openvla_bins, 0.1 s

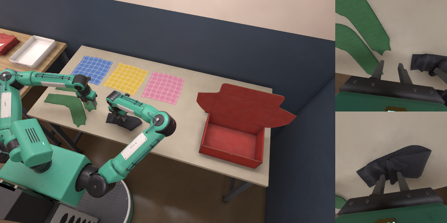R -301 42 1335, -1 55 84, 90 37 -23, 35. L -494 -49 1335, -1 55 83, 96 23 -14, 41. Base. Camera 2019, 1 -54 -84

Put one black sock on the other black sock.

129 125 123 128 129 130 81 128 128 128 128 128 128 95 128 128 128
